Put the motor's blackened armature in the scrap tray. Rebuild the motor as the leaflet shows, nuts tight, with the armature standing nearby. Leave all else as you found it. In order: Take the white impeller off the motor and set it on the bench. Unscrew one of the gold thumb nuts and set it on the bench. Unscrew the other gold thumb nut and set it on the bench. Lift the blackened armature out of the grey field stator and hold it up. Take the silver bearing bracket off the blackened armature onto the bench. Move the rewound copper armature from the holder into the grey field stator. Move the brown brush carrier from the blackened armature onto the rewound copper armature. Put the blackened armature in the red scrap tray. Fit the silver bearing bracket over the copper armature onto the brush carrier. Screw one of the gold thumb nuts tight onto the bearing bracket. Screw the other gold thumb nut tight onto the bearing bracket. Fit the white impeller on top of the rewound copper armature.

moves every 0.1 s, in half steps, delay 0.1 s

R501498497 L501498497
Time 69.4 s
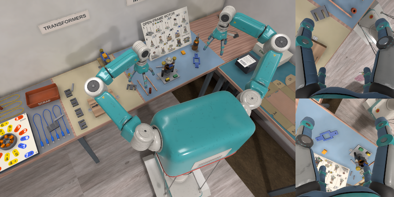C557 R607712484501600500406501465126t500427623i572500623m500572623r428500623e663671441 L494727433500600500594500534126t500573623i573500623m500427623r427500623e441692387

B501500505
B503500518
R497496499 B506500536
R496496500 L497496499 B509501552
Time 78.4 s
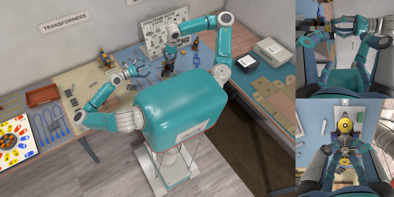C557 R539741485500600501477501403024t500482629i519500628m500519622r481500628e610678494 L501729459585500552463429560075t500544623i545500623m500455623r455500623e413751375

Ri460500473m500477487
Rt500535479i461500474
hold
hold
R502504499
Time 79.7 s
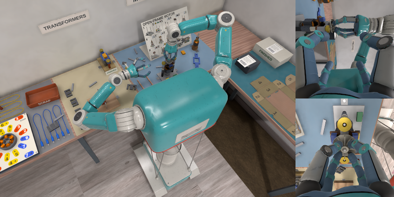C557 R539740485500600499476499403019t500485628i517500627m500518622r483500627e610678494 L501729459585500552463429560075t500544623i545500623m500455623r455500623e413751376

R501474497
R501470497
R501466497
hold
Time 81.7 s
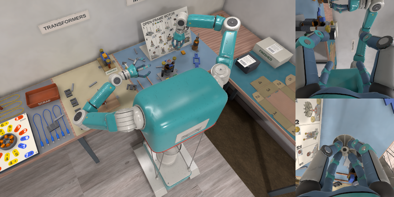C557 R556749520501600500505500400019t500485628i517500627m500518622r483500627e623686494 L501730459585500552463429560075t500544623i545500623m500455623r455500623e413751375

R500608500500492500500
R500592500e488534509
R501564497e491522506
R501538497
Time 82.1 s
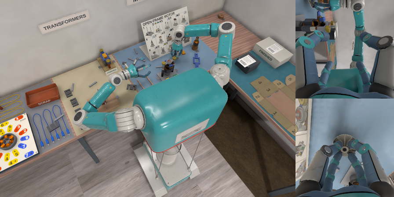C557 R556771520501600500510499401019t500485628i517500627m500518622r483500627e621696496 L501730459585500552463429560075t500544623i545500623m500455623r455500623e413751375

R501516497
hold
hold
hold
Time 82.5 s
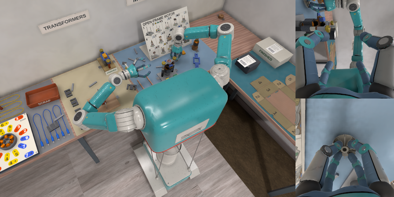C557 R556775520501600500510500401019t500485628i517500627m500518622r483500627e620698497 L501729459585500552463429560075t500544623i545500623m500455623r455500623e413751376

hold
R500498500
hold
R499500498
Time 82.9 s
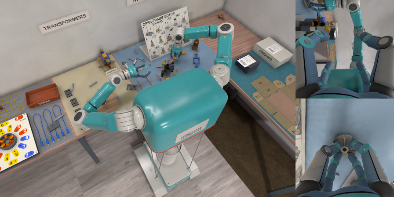C557 R556775520501600500510500401019t500485628i517500627m500518622r483500627e620698497 L501730459585500552463429560075t500544623i545500623m500455623r455500623e413751376

R501502497
R502504499
R502504499
R500504500
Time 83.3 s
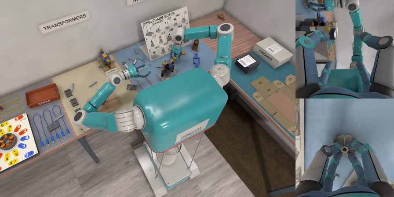C557 R556776520501600500510500401019t500485628i517500627m500518622r483500627e620699497 L501730459585500552463429560075t500544623i545500623m500455623r455500623e413751376

R501498497
hold
R500498500
hold
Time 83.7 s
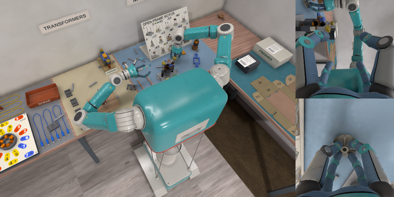C557 R556776520501600500510500401019t500485628i517500627m500518622r483500627e620699497 L501730459585500552463429560075t500544623i545500623m500455623r455500623e413751376

hold
hold
Rt500531481i464500475m500479487r537500475
Rt500518489i476500485m500488493r524500485
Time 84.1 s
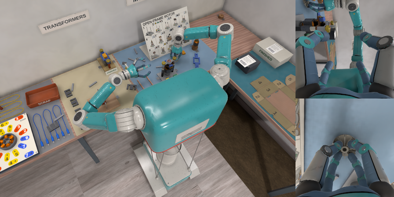C557 R556776520501600500510500401019t500485628i517500627m500518622r483500627e620699497 L501730459585500552463429560075t500544623i545500623m500455623r455500623e413751376

Rt500493496i501500494m500505499r499500494
Rt500482497i517500496m500516501r483500496
Rt500481497i519500497m500518502r481500497
R501496497t500482498i520500499m500515502r480500499
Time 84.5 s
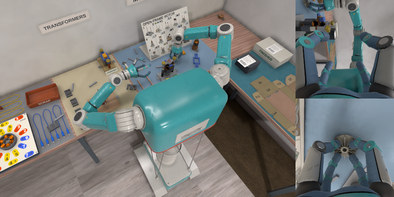C557 R556776520501600500510500401036t500476624i523500623m500525622r477500623e620699497 L501730459585500552463429560075t500544623i545500623m500455623r455500623e413751376

Rt500492499i509500500m500507501r491500500
Rt500498500i502500500m500502500r498500500
hold
Rt500501500
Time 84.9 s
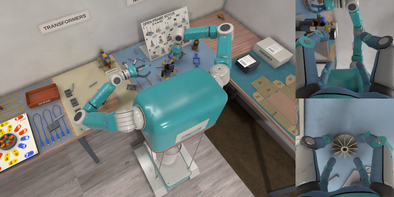C557 R556776520501600500510500401057t500465623i535500623m500535623r465500623e620699497 L501730459585500552463429560075t500544623i545500623m500455623r455500623e413751376

hold
hold
R500484500t500505500i496500500m500495500r505500500
R502466499t500512500i489500500m500488500r512500500
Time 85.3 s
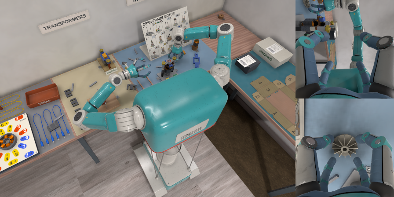C557 R556776520501600500510500401056t500465623i535500623m500535623r465500623e620699497 L501730459585500552463429560075t500544623i545500623m500455623r455500623e413751376

R501436497i489500500m500488500
R500408496501498502500t500505500i491500500m500494500r505500500
R501386497500492500500t500503500i496500500m500495500r504500500
R500376496500486500500t500503499i498500499m500496498r504500499
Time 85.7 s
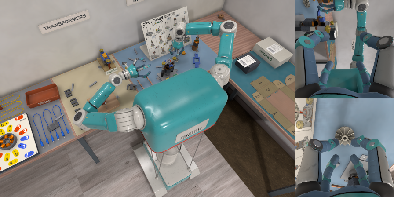C557 R556758520500600500513500401035t500476623i524500623m500525623r475500623e623691495 L501729459585500552463429560075t500544623i545500623m500455623r455500623e413751376

R497382482500480500500t500510497i490500496m500487495r513500496
R493396460500476500500t500503499i496500499m500495498r504500499
R484424429500474500500t500507497i489500496m500489496r510500496e502464488
R477456404500474500500t500495502i504500503m500506503r495500503e498468490
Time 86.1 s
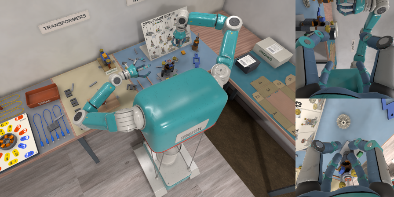C557 R555738514500600500526500404021t500482622i518500621m500516620r483500621e624684493 L501730459585500552463429560075t500544623i545500623m500455623r455500623e413751376

R475484394500476500500r494500503
R478504401500480500500r493500503
R483528431500482500500i503500501
R491544461498486501500
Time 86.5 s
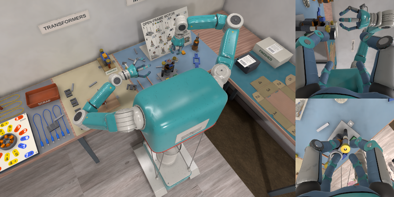C557 R550736494500600501542501409030t500478623i521500623m500521623r479500623e622679491 L501730459585500552463429560075t500544623i545500623m500455623r455500623e413751376

R496542484498492501500
R500532496
R501516497
hold
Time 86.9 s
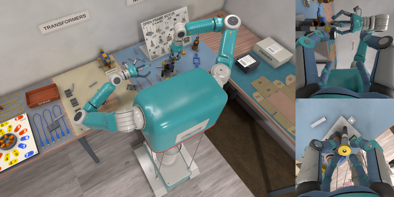C557 R549744491500600500547500412031t500477623i522500623m500522623r479500623e621683493 L501730459585500552463429560075t500544623i545500623m500455623r455500623e413751376

Rr498500500
hold
Rt500505500i495500500m500495500r503500500
R497498499499498498500t500506500r504500501
Rt500506500i495500500m500494500
R499498498500496500500t500506500i494500500m500494500r505500500
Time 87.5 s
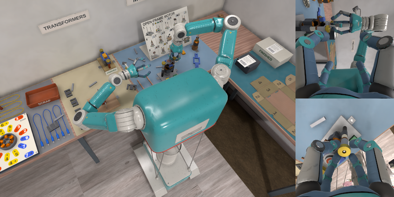C557 R549744490500600500547500412025t500481624i519500623m500520623r481500623e621683493 L501730459585500552463429560075t500544623i545500623m500455623r455500623e413751376

R499498498500486500500t500502499i498500499m500497499r503500499
R499498498500458500500t500509495i487500493m500487493r513500493
R501498497502426499500t500516490i477500486m500476485r523500486
R501498497503402501500t500520487i471500481m500471480r528500481e501508502
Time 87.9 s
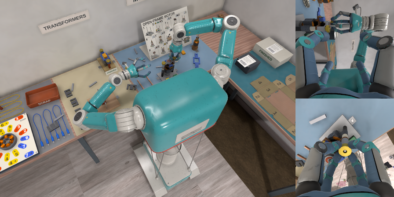C557 R548744490500600499560499420021t500483624i517500623m500518624r483500623e620684494 L501730459585500552463429560075t500544623i545500623m500455623r455500623e413751376

R501496497501388502500t500519488m500472481r527500482
R501496497500382500500i473500483
R501496497500382500500m500473483e501506502
R501496497500382500500
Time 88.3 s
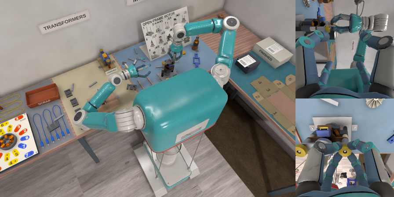C557 R549745490500600500599500485018t500485622i516500623m500516622r484500622e620686494 L501730459585500552463429560075t500544623i545500623m500455623r455500623e413751376

R504496499501380502500
R504496499501382502500
R504496499500382500500e503506501
R504496499500382500500
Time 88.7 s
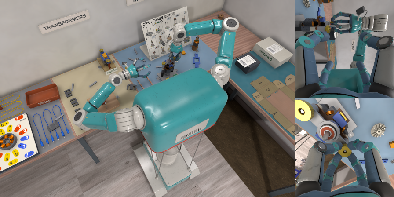C557 R549745490500600500575500566018t500485622i516500623m500516622r484500622e621688495 L501730459585500552463429560075t500544623i545500623m500455623r455500623e413751376

R502496499500382500500
R502496499501380502500
R502496499501380502500e503508501
R502496499502380499500
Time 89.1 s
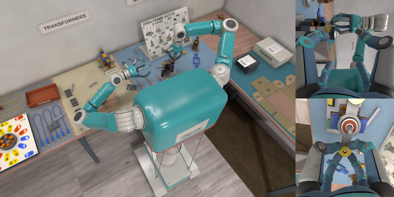C557 R549745490500600499498501600018t500485622i516500623m500516622r484500622e621690495 L501730459585500552463429560075t500544623i545500623m500455623r455500623e413751375

R503496501502382499500
R503496501500382500500e501510502
R503496501501384502500
R502496499501394502500
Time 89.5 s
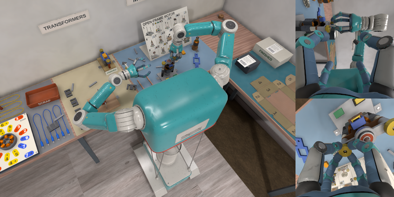C557 R549745490500600500422501563018t500485622i516500623m500516622r484500622e620692496 L501730459585500552463429560075t500544623i545500623m500455623r455500623e413751375

R502496499500410500500e498502501
R500498500500446500500
R502496499500480500500
R502496499
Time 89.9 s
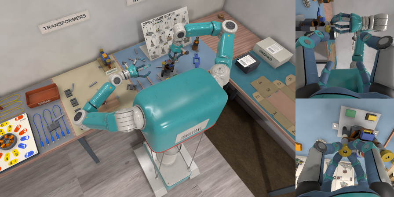C557 R549745490500600499400500505018t500485622i516500623m500516623r484500622e620693496 L501729459585500552463429560075t500544623i545500623m500455623r455500623e413751375

hold
Rt500514493i479500488m500479488r520500489
R502496499502502499500t500505498i492500497m500492497r507500497
R502498499502510499500t500499500i501500500m500501500r499500500
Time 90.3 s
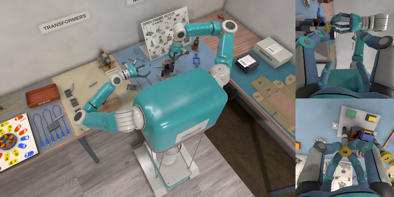C557 R549744490500600499400500504019t500485622i516500623m500517623r484500622e621693496 L501730459585500552463429560075t500544623i545500623m500455623r455500623e413751375

R502498499500540500500t500498500i502500500m500502500r498500500
R502498499500572500500t500497499i503500499m500503499r497500499
R502498499500598500500
R501498497500612500500r498500500
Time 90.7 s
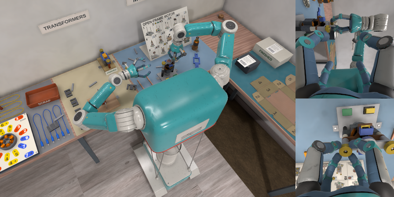C557 R549745490501600500408500540024t500482622i520500623m500520623r482500622e621693496 L501730459585500552463429560075t500544623i545500623m500455623r455500623e413751375

R501496497500618500500t500499500i501500500m500501500e501488497
R499496498500620500500
R499498498500618500500
R499498498498620501500e497488497
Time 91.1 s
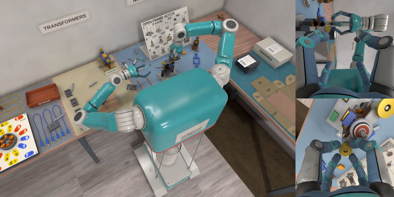C557 R549744490500600500470500595026t500481622i521500623m500521622r480500622e621691495 L501729459585500552463429560075t500544623i545500623m500455623r455500623e413751375

R499498498500620500500t500499500r499500500
R501496497500620500500t500498501i501500501m500501501
R501498497500618500500
R499498498500620500500r499500501e499490498
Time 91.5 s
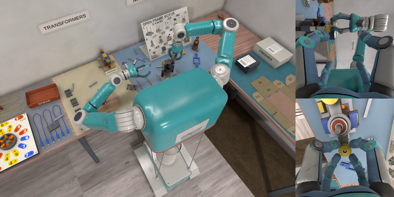C557 R549744490500600500554500584028t500479622i521500623m500521623r480500622e621689495 L501730459585500552463429560075t500544623i545500623m500455623r455500623e413751375

R499496498500620500500
R499496498498620501500
R500498500498620501500e499486496
R500498500499618498500t500499500
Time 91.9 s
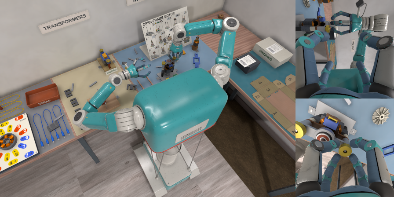C557 R549744490500600500599500512030t500479623i522500624m500522623r478500623e620687494 L501730459585500552463429560075t500544623i545500623m500455623r455500623e413751376

R499496498499620498500
R501498497500618500500
R502498499500620500500
R502496499500620500500e500486496
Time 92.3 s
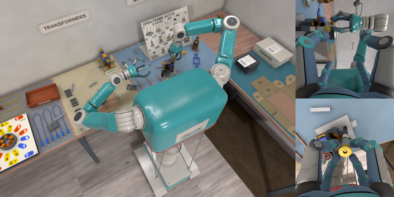C557 R549745490500600500573500431030t500478623i522500624m500522623r479500623e620684494 L501730459585500552463429560075t500544623i545500623m500455623r455500623e413751375

R500496500500618500500r499500500
R498498501499620498500
R500498500499620498500
R502498499500620500500e500486496
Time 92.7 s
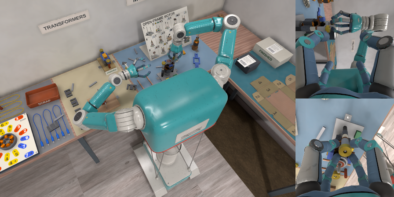C557 R549744491500600500494500400030t500478623i522500624m500522623r478500623e620682493 L501730459585500552463429560075t500544623i545500623m500455623r455500623e413751375

R502496499500620500500
R502496499499618498500
R502498499500608500500
R501498497500590500500
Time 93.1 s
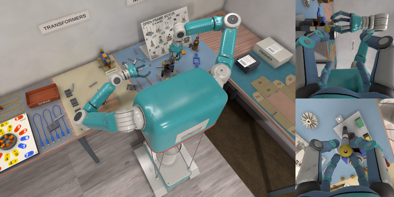C557 R549744491501600500420500440030t500478623i522500624m500521623r478500623e620679492 L501730459585500552463429560075t500544623i545500623m500455623r455500623e413751376

R499498498500554500500m500502500
R499498498500520500500
hold
hold
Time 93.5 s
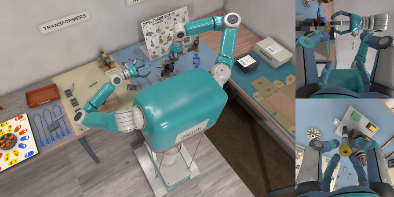C557 R549745491500600500405500469031t500478623i522500624m500522623r478500623e620679492 L501730459585500552463429560075t500544623i545500623m500455623r455500623e413751376

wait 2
R502498499500498500500t500505500i494500500m500495500r505500500
R501498497500490500500
R501496497500460500500t500505500i494500500r506500500e500500500
R499496498500428500500t500505500i498500499r506500500
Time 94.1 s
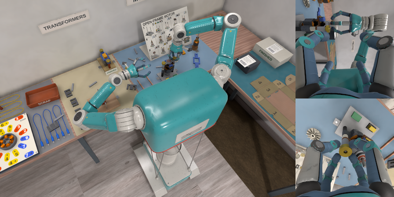C557 R549745490500600500406500466025t500481623i519500624m500520623r481500623e620679492 L501730459585500552463429560075t500544623i545500623m500455623r455500623e413751376

R500496500500402500500t500505500m500500499r501500500
R500498500500388500500t500502499i494500498m500496499r505500498e499506503
R500498500501382502500t500506496i486500494m500488495r512500494
R499498498501382502500t500510493i479500489m500480490r519500489
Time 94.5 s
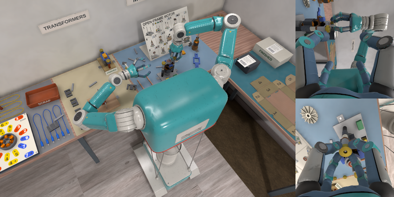C557 R549744491500600500446500416021t500484624i518500624m500519623r483500624e620680493 L501730459585500552463429560075t500544623i545500623m500455623r455500623e413751375

R499498498501380502500t500513493i478500488m500479489r521500488
R499496498500380500500
R499496498501380502500t500511494e499508503
R499496498501380502500m500481490
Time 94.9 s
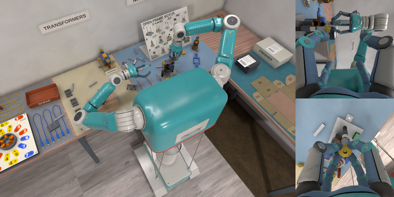C557 R549745491500600499530499405019t500485622i516500623m500517623r484500623e620683493 L501730459585500552463429560075t500544623i545500623m500455623r455500623e413751375

R499496498503380501500
R499496498503380501500
R499496498501382502500e501508502
R499496498500380500500
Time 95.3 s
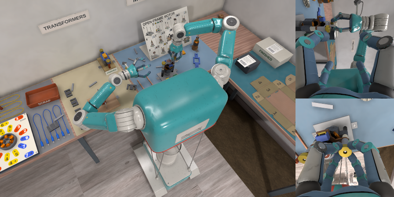C557 R548744490500600500593500462019t500485622i516500623m500517623r484500623e620685494 L501730459585500552463429560075t500544623i545500623m500455623r455500623e413751375

R499496498500380500500
R499496498501380502500
R501496497501380502500e504506500
R501496497501380502500
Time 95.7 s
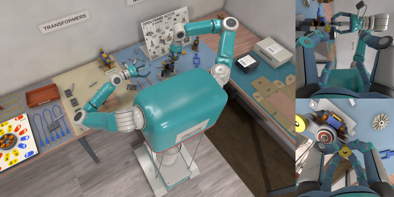C557 R548744490500600500588500547019t500485622i516500623m500517623r484500623e620688495 L501730459585500552463429560075t500544623i545500623m500455623r455500623e413751375

R501496497500380500500
R501496497500382500500
R501496497500382500500e499510503
R501496497501380502500
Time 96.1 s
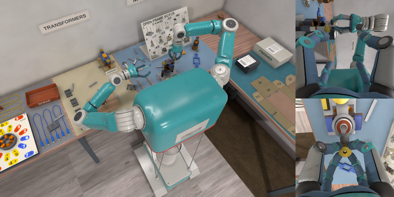C557 R549744490500600500520500598019t500485622i516500623m500517623r484500623e620690495 L501729459585500552463429560075t500544623i545500623m500455623r455500623e413751376

R502496499501380502500
R502496499500380500500e503506501
R502496499500382500500
R502496499500382500500
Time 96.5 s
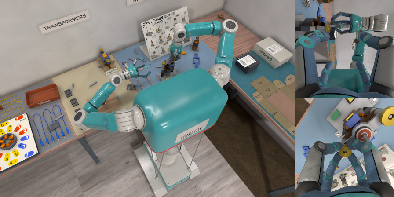C557 R549744490500600500438500578019t500485622i516500623m500517623r484500623e620692496 L501730459585500552463429560075t500544623i545500623m500455623r455500623e413751376

R500496500500392500500
R500496500501410502500e500502500
R501496497501446502500
R501496497500480500500
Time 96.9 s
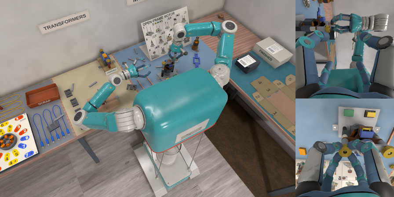C557 R549744490500600499401500512019t500485622i516500623m500517623r484500623e620694496 L501730459585500552463429560075t500544623i545500623m500455623r455500623e413751376

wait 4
R501494497
R500494496
hold
hold
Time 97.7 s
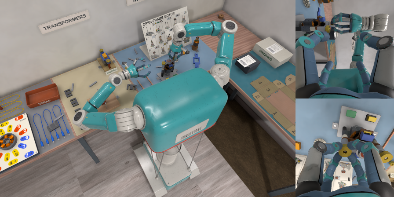C557 R549744490500600499400500503019t500485622i516500623m500517623r484500623e620693496 L501730459585500552463429560075t500544623i545500623m500455623r455500623e413751376

R500494496500502500500t500506497i489501495m500490495r511501495
R500494496500510500500t500501500i499500500m500499500r501500500
R499494496500538500500t500498500i501500500m500501500r499500500
R499494496500572500500t500497500i503500500m500503500r498500500
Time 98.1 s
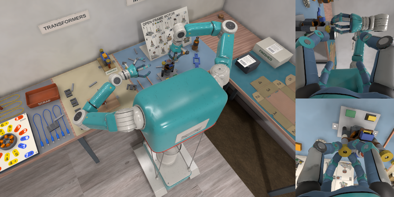C557 R549744490500600499400500510021t500484623i517500624m500518623r482500624e620693496 L501730459585500552463429560075t500544623i545500623m500455623r455500623e413751376

R499496496500598500500t500497499i504500499m500503499r497500499
R501496497499612498500
R501498497499618498500e499488498
R499498498500618500500i503500500r498500500
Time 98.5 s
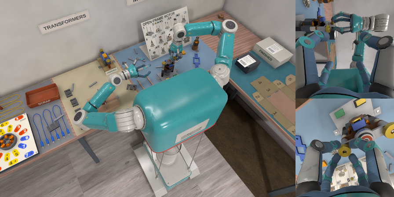C557 R549744490501600499432501574027t500481622i520500623m500521622r480500623e620692496 L501730459585500552463429560075t500544623i545500623m500455623r455500623e413751376

R499498498500620500500t500499501m500501501
R497498499499620498500r499500500
R500498500499620498500t500499501e501486497
R500498500500618500500t500499500
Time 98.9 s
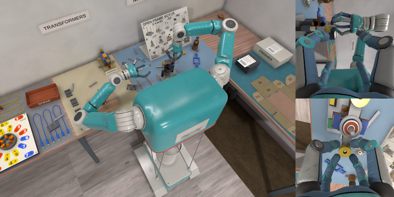C557 R548744490501600499513501599029t500479623i522500623m500522623r478500623e620690495 L501730459585500552463429560075t500544623i545500623m500455623r455500623e413751375

R500496500500620500500t500499500
R499496498500620500500
R500498500499620498500e497486497
R502498499499620498500
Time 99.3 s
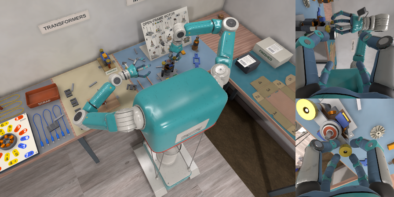C557 R548744490500600500585500553030t500479623i522500623m500522623r478500623e620688495 L501730459585500552463429560075t500544623i545500623m500455623r455500623e413751375

R502496499500618500500
R502496499500620500500
R500498500499620498500
R500498500499620498500e499484496
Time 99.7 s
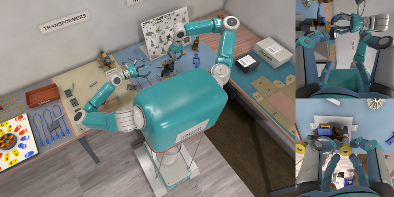C557 R548744490500600499595500468030t500478623i522500623m500522623r478500623e620685494 L501730459585500552463429560075t500544623i545500623m500455623r455500623e413751375

R502498499500618500500
R502496499502618499500
R502496499500620500500
R500498500499620498500r497500501
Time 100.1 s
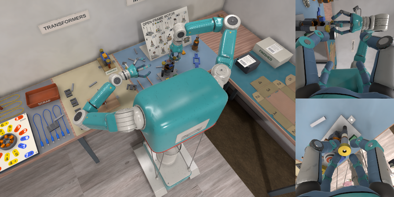C557 R548744490500600500526500404030t500478623i522500623m500522623r479500623e620682493 L501729459585500552463429560075t500544623i545500623m500455623r455500623e413751375

R502498499499620498500e499486496
R501498497500620500500
R501496497500618500500
R501498497499616498500
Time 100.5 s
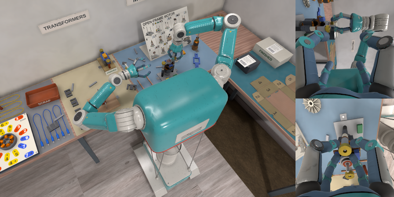C557 R549744490500600500452500412030t500478623i522500623m500522623r478500623e620680493 L501729459585500552463429560075t500544623i545500623m500455623r455500623e413751375

R501496497499608498500
R501498497500590500500e498486494
R499498498501554502500
R499498498500520500500m500502500
